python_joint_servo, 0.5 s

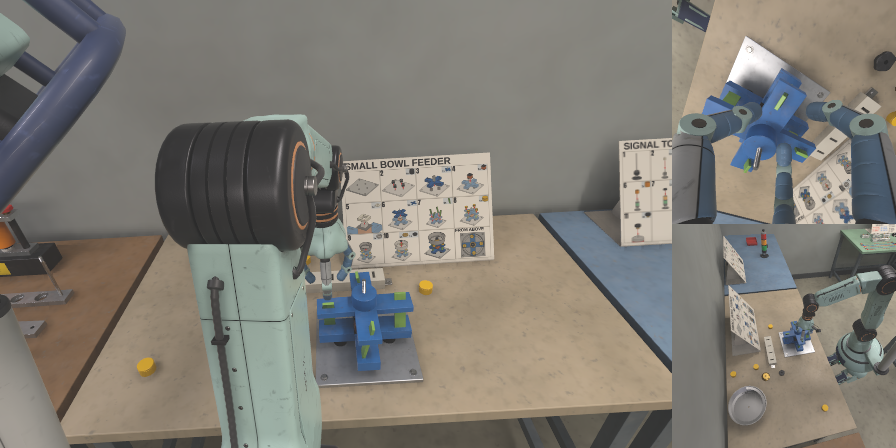R joints 8 -6 114 2 61 -11, 354 -45 192, 1 1 -100, 100 4 1, 51, tips 0 -34 146, 29 17 146, -29 17 146. Torso joints 160. Base. Camera -250 -73 718, 84 0 -54, -3 -100 -5
arm.servo_j([0.139, -0.106, 1.984, 0.041, 1.060, -0.200])
arm.gripper.move(0.051)
arm.move_thumb(0.000, -0.034, 0.146)
arm.move_index(0.029, 0.017, 0.146)
arm.move_middle(-0.029, 0.017, 0.146)
torso.move(0.160)
base.move(0.000, 0.000, 0.000)

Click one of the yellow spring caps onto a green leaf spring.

arm.servo_j([0.138, -0.107, 1.985, 0.040, 1.060, -0.199])
arm.gripper.move(0.052)
arm.move_index(0.030, 0.017, 0.146)
base.move(0.074, 0.038, -0.002)
